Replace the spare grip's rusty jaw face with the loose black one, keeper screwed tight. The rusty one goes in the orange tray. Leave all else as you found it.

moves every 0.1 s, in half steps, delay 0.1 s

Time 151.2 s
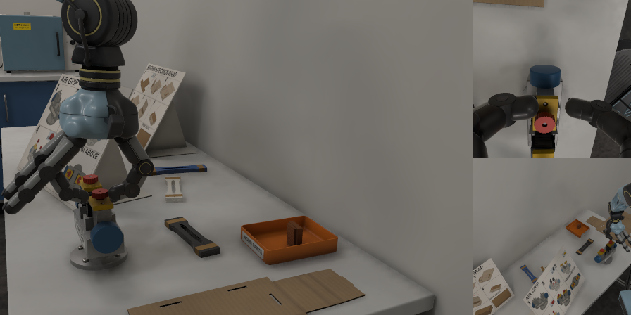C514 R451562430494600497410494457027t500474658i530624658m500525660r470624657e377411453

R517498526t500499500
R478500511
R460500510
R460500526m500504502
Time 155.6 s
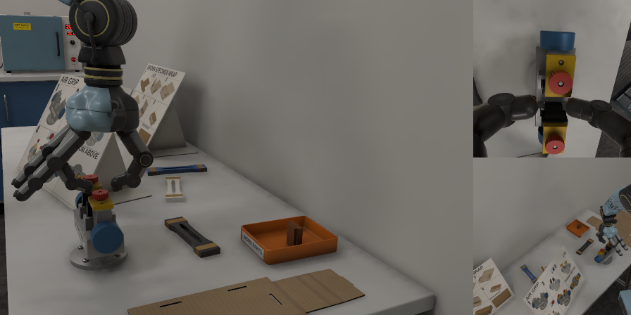C514 R440562440495600497410494456028t500472658i530624658m500524660r470624657e369407456

R483500477m500501500
R526500491m500501500
R544502488
R542502475
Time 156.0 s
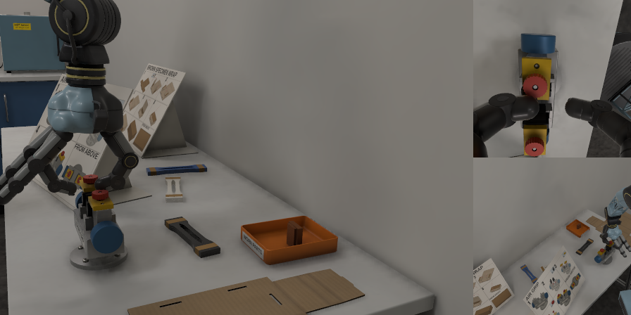C514 R441562438495600497411494456028t500473657i530624658m500525660r470624657e370407455

R529502473
R517500491
R507492504
R502486504
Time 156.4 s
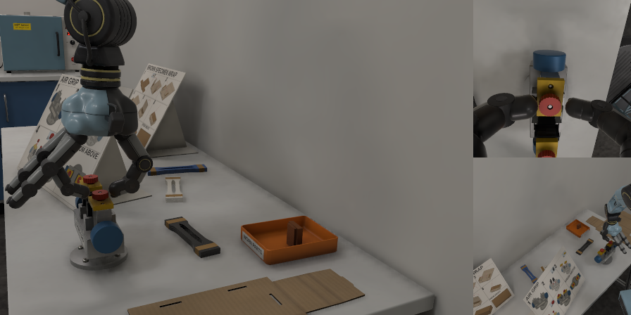C514 R445562435494600497410494456029t500472658i530624658m500525660r470624657e373408455

R500490500
R500496500
hold
hold
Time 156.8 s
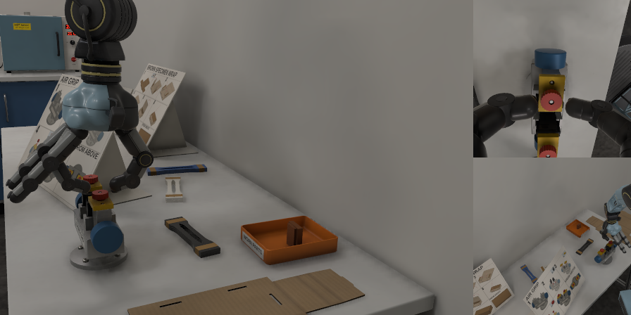C514 R446561435494600497410494456029t500472658i530624658m500525660r470624657e372408455

R500500500500470500500
R500500500502438501500
R498500499502416501500
R500500500501402498500
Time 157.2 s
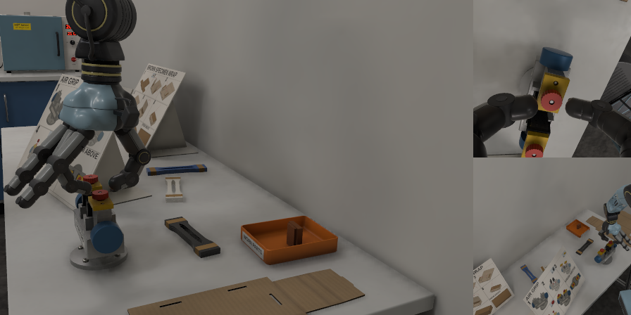C514 R445561435495600496434494425029t500472658i530624658m500525660r470624657e372407451

R500500500501398498500
R500498500500400500500
R500498500500402500500
R499500502500404500500
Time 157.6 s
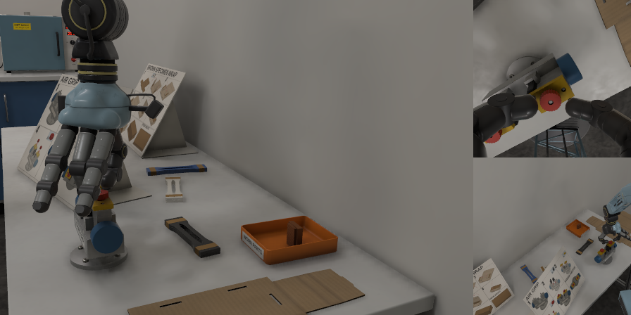C514 R446561435500600494504494400029t500472658i530624658m500525660r470624657e370404443

R500500500502404501500e496492450
R501500498503406499500
R501498498503406499500
R500500500500408500500
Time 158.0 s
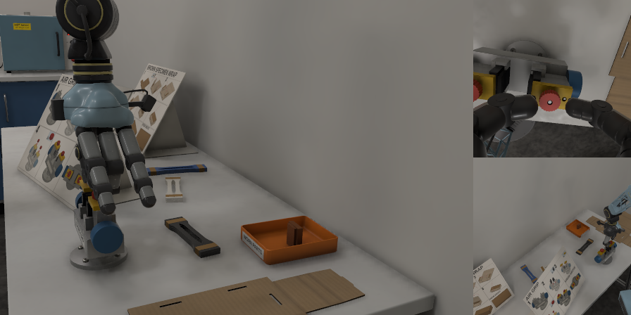C514 R446561435504600496569494428029t500472658i530624658m500525660r470624657e370403433

R500500500500410500500
R501500498502410501500
R501500498503408499500
R501502498503408499500
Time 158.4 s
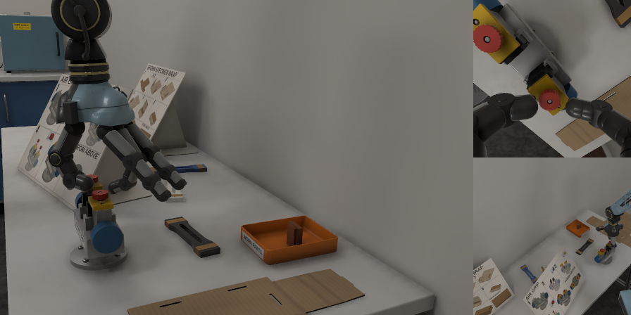C514 R446561435506600499599494488029t500472658i530624658m500525660r470624657e370403423

R500504500502410501500
R500504500500418500500
R500504500500428500500
R498502499502452501500
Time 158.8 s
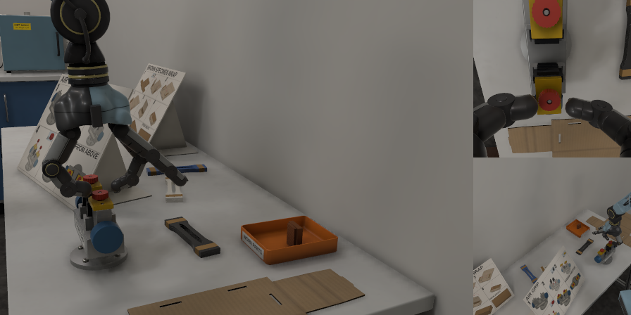C514 R446562436505600503587494548029t500472658i530624658m500525660r470624657e371404414

R500502500502480501500
hold
hold
hold
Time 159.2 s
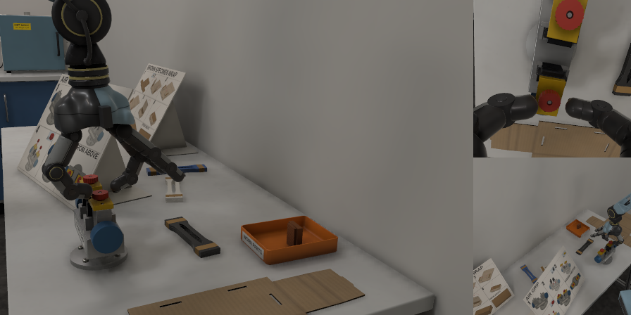C514 R446562436505600504583494556029t500472658i530624658m500525660r470624657e371405412

R499500497t500504500m500496500
Rt500505500m500495500
Rt500505500m500495500
Rt500504500m500495500
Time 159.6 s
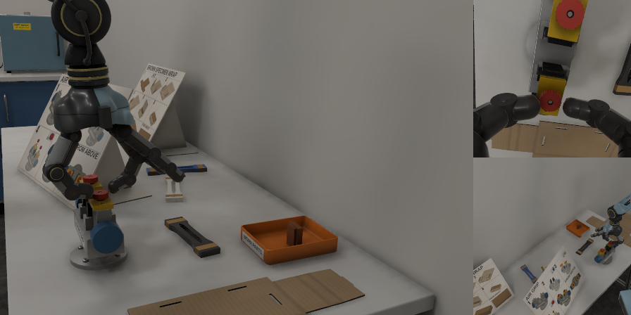C514 R446562435505600504583494556021t500476658i530624658m500521660r470624657e371405412

Rt500498500m500495500
Rm500495500
Rt500502498i500499500m500496497r500498502
R498500499500504500500i500498501r500496503
